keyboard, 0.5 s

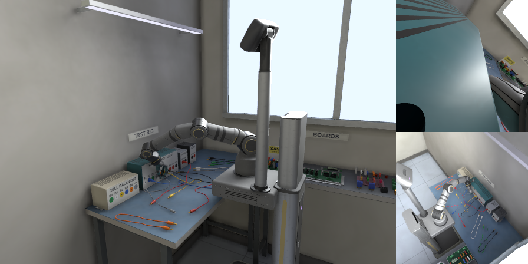R -226 577 1397, -9 100 3, 72 5 69, 0, tips 11 32 104, 20 45 106, 4 43 105. Base. Camera 625, 0 22 98, 100 2 0

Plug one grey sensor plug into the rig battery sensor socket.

> d5 r1 s1 thumb -1 -2 1 index 0 2 1 middle 0 2 1
